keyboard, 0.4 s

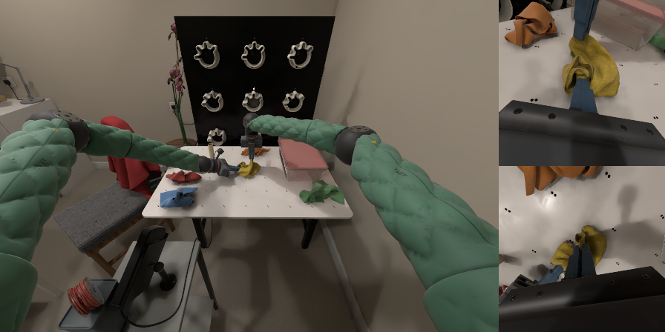R 13 568 846, 0 100 0, 100 0 -6, 3. L -60 614 791, 82 42 38, 42 0 -91, 0. Base. Head 2 36. Camera 638, 0 60 80, 100 0 0

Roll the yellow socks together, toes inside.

R> d5 f1 w3 e3 x1 L> f1
